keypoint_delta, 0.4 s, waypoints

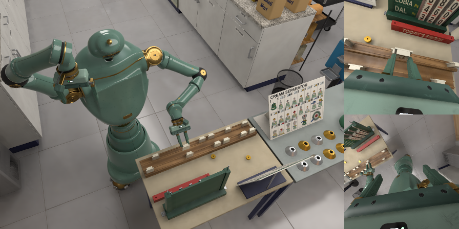R -353 732 640, 2 100 -5, -99 2 -13, 110. L 67 1251 748, 28 70 -66, -92 0 -39, 31. Base. Camera 1364, 0 79 61, 100 0 0

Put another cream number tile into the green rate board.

R500500500 L512408388510500504490500496 B500500500
